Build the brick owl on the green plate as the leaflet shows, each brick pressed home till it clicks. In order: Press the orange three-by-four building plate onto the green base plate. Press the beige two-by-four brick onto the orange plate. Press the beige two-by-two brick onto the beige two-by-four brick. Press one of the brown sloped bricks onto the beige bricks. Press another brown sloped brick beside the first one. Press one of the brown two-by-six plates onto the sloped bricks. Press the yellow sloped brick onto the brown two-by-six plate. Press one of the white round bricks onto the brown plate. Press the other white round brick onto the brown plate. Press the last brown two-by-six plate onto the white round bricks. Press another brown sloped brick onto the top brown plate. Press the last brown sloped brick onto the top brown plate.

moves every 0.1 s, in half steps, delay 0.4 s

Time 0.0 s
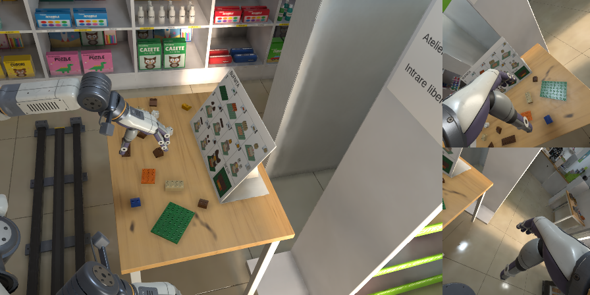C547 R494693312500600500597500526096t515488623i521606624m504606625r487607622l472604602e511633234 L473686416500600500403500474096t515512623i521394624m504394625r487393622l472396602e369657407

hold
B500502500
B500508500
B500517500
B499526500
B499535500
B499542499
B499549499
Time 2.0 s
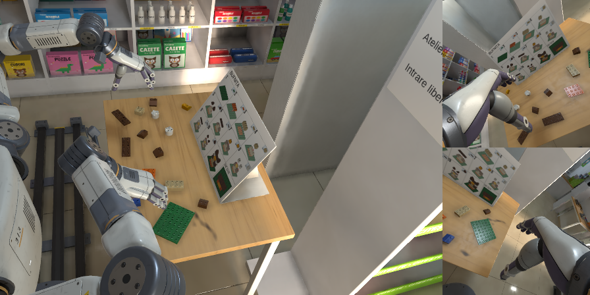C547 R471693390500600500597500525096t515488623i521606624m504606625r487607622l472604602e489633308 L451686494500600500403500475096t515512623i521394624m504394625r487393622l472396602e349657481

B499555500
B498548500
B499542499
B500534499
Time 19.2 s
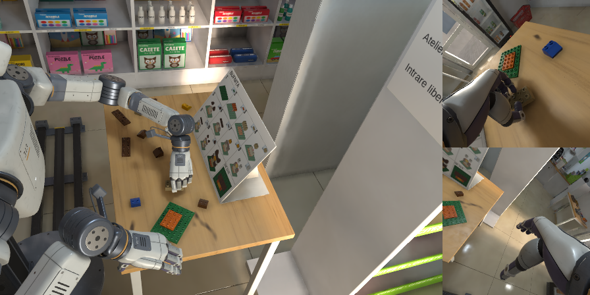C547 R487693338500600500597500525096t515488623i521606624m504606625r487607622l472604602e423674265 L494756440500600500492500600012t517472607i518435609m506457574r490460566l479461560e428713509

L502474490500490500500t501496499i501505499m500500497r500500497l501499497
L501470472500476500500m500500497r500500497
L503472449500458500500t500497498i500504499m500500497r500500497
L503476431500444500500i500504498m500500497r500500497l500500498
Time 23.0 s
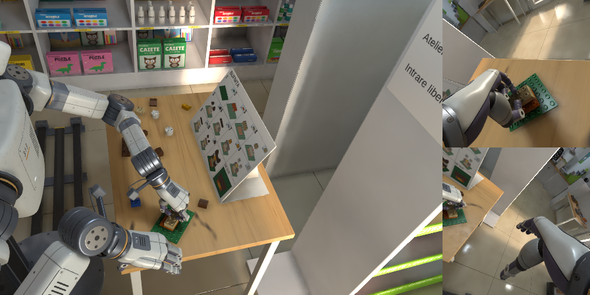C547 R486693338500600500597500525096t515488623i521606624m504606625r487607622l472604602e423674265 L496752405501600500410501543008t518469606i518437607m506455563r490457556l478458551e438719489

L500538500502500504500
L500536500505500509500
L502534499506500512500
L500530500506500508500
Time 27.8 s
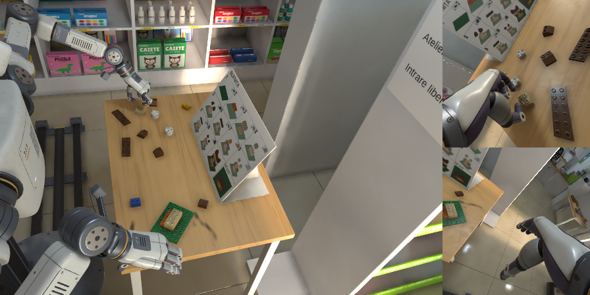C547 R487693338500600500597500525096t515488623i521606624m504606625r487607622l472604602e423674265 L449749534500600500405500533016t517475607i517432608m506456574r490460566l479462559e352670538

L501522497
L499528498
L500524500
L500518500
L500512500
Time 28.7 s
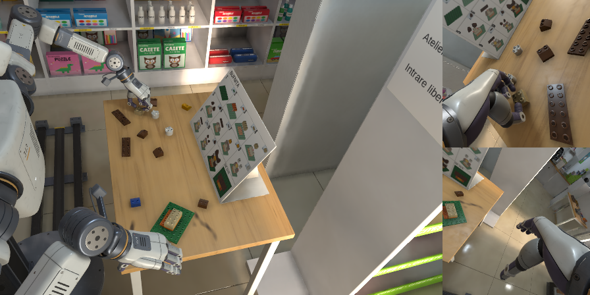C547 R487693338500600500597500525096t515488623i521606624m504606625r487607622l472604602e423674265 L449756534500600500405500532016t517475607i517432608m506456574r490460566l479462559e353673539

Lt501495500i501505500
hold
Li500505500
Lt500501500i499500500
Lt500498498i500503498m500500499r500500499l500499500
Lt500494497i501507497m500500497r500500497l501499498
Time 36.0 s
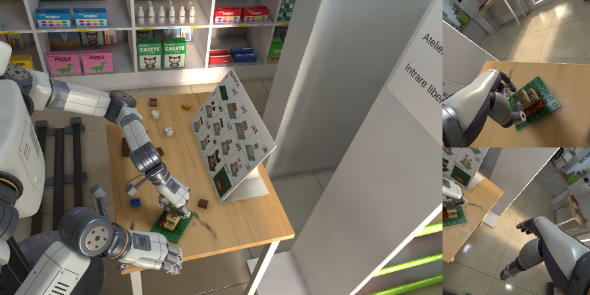C547 R487693338500600500597500525096t515488623i521606624m504606625r487607622l472604602e423674265 L497744405502600502410501543022t517479606i517428608m506456566r490459557l478459552e441715489

L573532554498480501500r500500502e503496501
L555534541500484500500r500500502
L531532525r500500502
L511526508r500500502
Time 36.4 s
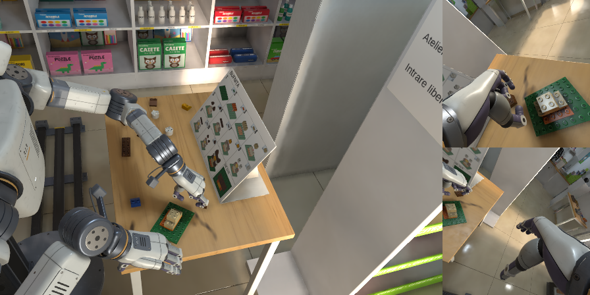C547 R487693338500600500597500525096t515488623i521606624m504606625r487607622l472604602e423674265 L512745417500600500404500529026t516481606i517425608m506457573r490460562l478460557e441713490

L501516502r500500502
hold
L500502500500498500500
hold
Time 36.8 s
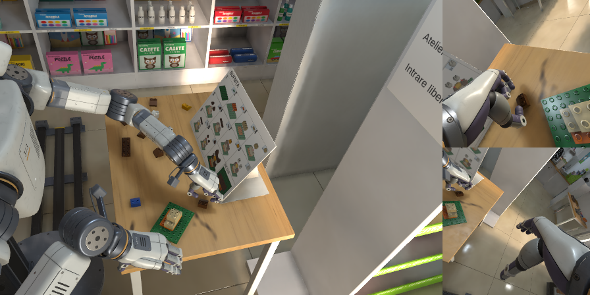C547 R487693338500600500597500525096t515488623i521606624m504606625r487607622l472604602e423674265 L520752423500600500403500523026t516481606i517425608m506456574r490460565l479461559e441714490

L500500500
L500502500
L500514500
L500528500500498500500
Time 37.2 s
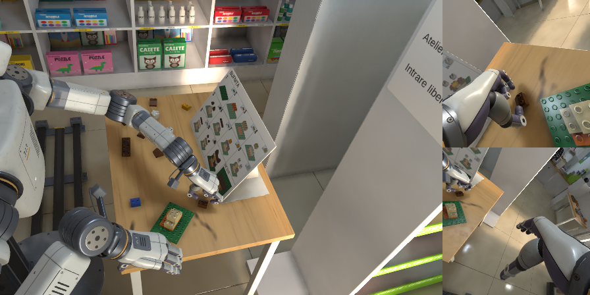C547 R487693338500600500597500525096t515488623i521606624m504606625r487607622l472604602e423674265 L520753423500600500402500522026t516481606i517425608m506456574r490460566l479461559e441714490

L500530500
L499526498
L499514498
hold
hold
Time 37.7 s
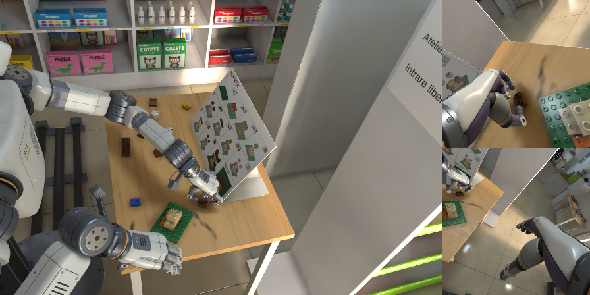C547 R487693338500600500597500525096t515488623i521606624m504606625r487607622l472604602e423674265 L520756423500600500402500521026t516481606i517425608m506456574r490460566l479461559e440716489

Lt501495500i500505500
hold
Li500505500
Li500505500
Li501505500
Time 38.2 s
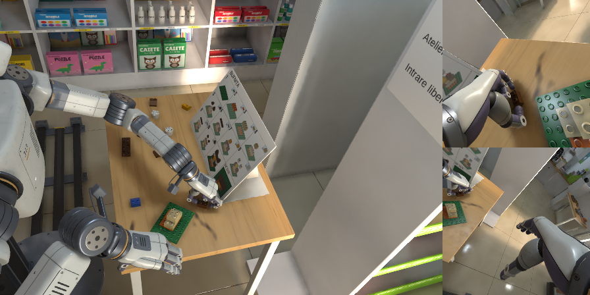C547 R487693338500600500597500525096t515488623i521606624m504606625r487607622l472604602e423674265 L520759423500600500402500521025t516481606i517426608m506456574r490460566l479461559e440717489

Lt500498500i501505500
Lt500499499i501502498
Lt500493498i501506497m500500497r500500498l500499498
Lt501488496i502511494r500500497l501500497
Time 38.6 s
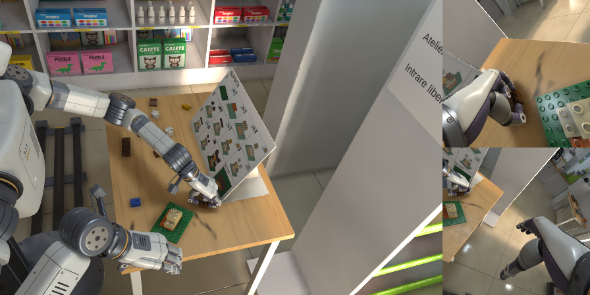C547 R487693338500600500597500525096t515488623i521606624m504606625r487607622l472604602e423674265 L520759423500600500402500521018t517477606i517432608m506456574r490460566l479461559e440717489

Lt501488496m500500497l501500497
Lt501487495i502514494m500500497r500500497l501500497
L497488499t501487495m500500497r500500497
L492472497500502500500m500500497l500500498
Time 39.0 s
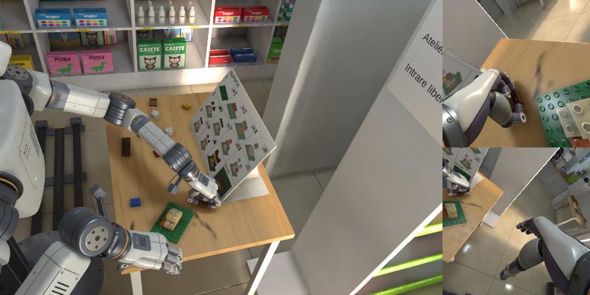C547 R487693338500600500597500525096t515488623i521606624m504606625r487607622l472604602e423674265 L520759423500600500402500521016t517476606i518433607m506456573r490460565l479461558e440717489

L472456485500508500500m500500497r500500497l500500498
L449448470500516500500
L432450461500520500500m500500497r500499497l500499498e499488516
L427458459500520500500e498490514
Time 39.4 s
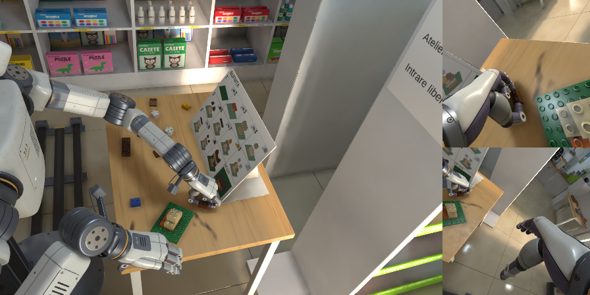C547 R487693338500600500597500525096t515488623i521606624m504606625r487607622l472604602e423674265 L520757423500600500402500521016t517475607i517433608m506456569r491460561l479461555e440716489

L434478464501518502500m500500497l500499498
L449494470501516502500m500499498r499499499
L471510483
L490518494
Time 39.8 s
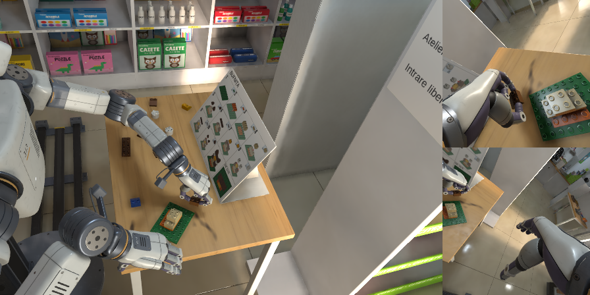C547 R487693338500600500597500525096t515488623i521606624m504606625r487607622l472604602e423674265 L509747416501600500405501532016t518475607i517433608m506456565r491460558l479460553e439714493

L497514499498500501500r500499499l500499499
L500506500
hold
hold
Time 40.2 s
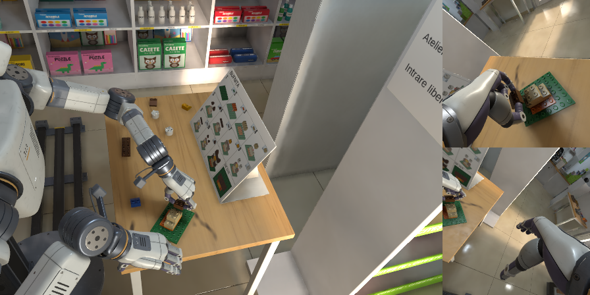C547 R487693338500600500597500525096t515488623i521606624m504606625r487607622l472604602e423674265 L499747411500600501408500540016t518475607i517433608m506455563r490459557l479459551e438716493

L499500498500502500500
L497502495501504502500
L495502494
L495502494503502501500
L497504495
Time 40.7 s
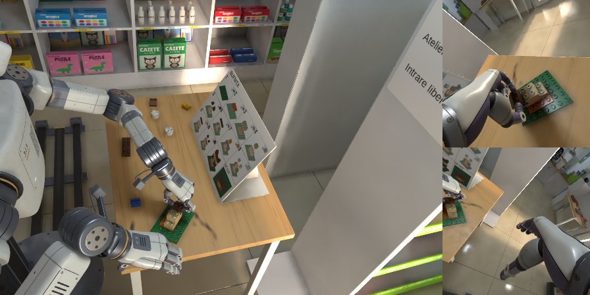C547 R487693338500600500597500525096t515488623i521606624m504606625r487607622l472604602e423674265 L499748411500600500409500540016t518475607i517433608m506455563r490458556l478458551e438716493

L499506498500502500500
L500508500
L501508502
L500506500
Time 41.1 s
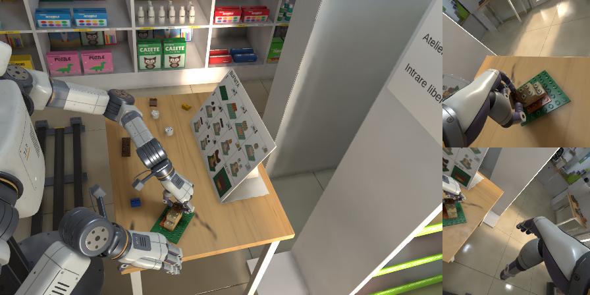C547 R487693338500600500597500525096t515488623i521606624m504606625r487607622l472604602e423674265 L498748410499600501409499542016t518475607i517433608m506455563r490458556l478458551e438716492

L500504500
hold
hold
L500506500
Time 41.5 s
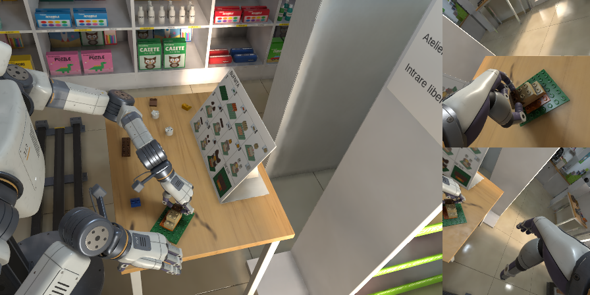C547 R487693338500600500597500525096t515488623i521606624m504606625r487607622l472604602e423674265 L498750410499600501410499543016t518475607i517433608m506455563r490458556l478458551e438717492

L500510500
L500514500
L500516500
L500514500
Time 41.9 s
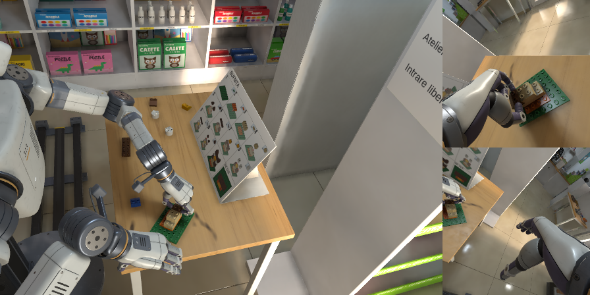C547 R487693338500600500597500525096t515488623i521606624m504606625r487607622l472604602e423674265 L498750410499600501410499543016t518475607i517433608m506455563r490458556l478458551e438717492

L500512500
L500510500
L500506500
L500504500
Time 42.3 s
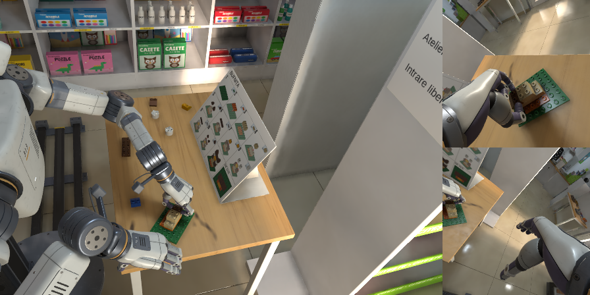C547 R487693338500600500597500525096t515488623i521606624m504606625r487607622l472604602e423674265 L498751410500600501410499543016t518475606i517433608m506455563r490458556l478458551e437718492

L500502500
hold
hold
L500500500t500493498i502508498
Lt500500499i500501500
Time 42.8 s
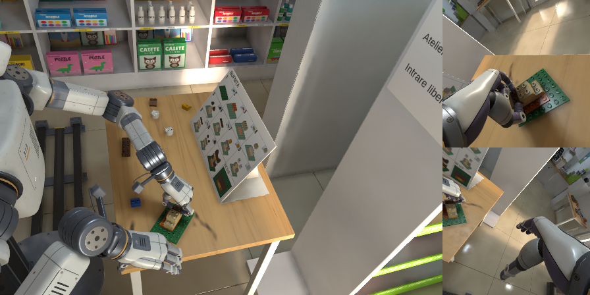C547 R487693338500600500597500525096t515488623i521606624m504606625r487607622l472604602e423674265 L498751410499600501410499543016t518475607i517433608m506455563r490458556l478458551e438717492

L500498500t500502500i500498500
L500494500t499505500i499496500
L500480500t498507500i499492499m500501503r500501502l500501501
L497466508500502500500m500500506r500503503l500502505
L489460540500510500500t499502500i499496500m500500506r500501506l500501504
L478464575500518500500i500499500m500500506r500501504l501502504e467472576
L468478609500526500500m500501505r500500503l501501504e441472603
L462490626498532501500m500501504r500500502l501501504e418474612
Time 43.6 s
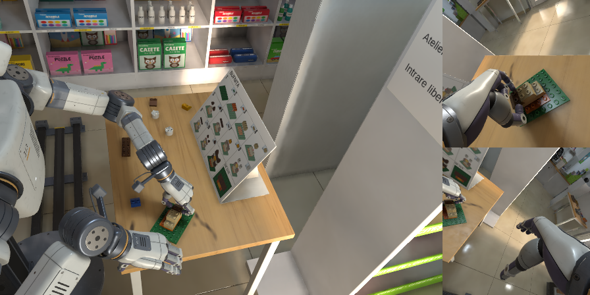C547 R487693338500600500597500525096t515488623i521606624m504606625r487607622l472604602e423674265 L498747411499600501410499543026t516482607i516426608m506456566r490459558l478459552e438716493

L459504634498534501500m500500503r500500502e404476606
L460508631498534501500r500500502e401472592
L461516628500532500500r500500502l500500501
L462518628500532500500r500500502
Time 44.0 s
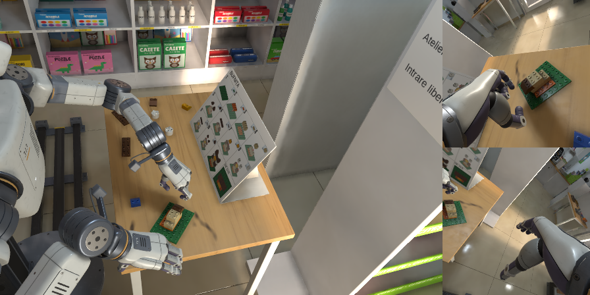C547 R487693338500600500597500525096t515488623i521606624m504606625r487607622l472604602e423674265 L493742427500600501417499555027t516482607i516425608m506456572r490460562l479461557e427711511

L464522622500530500500
L468522609500528500500
L474524585500524500500
L480524566500518500500
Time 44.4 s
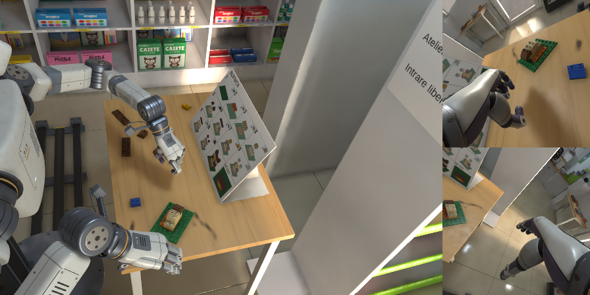C547 R487693338500600500597500525096t515488623i521606624m504606625r487607622l472604602e423674265 L484745458500600501434500575027t516482607i516425608m506456574r490460565l479461559e407705528

L489524540500510500500
L494524519
L498514505501502502500
L500506500
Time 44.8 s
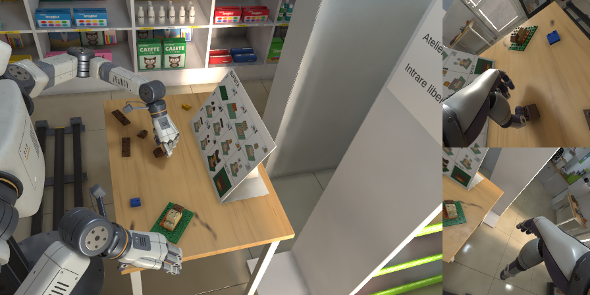C547 R487693338500600500597500525096t515488623i521606624m504606625r487607622l472604602e423674265 L478749477501600500448500585027t516482607i516425608m506456574r490460566l479461559e394702534

hold
hold
L499514498
L500528496
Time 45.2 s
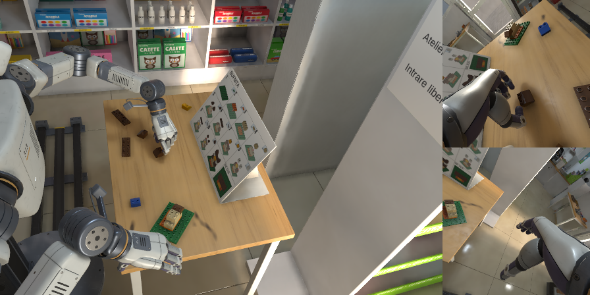C547 R487693338500600500597500525096t515488623i521606624m504606625r487607622l472604602e423674265 L477752479500600500450500587027t516482607i516425608m506456574r490460566l479461559e393703534

L500532496
L501526497
L500514500
hold
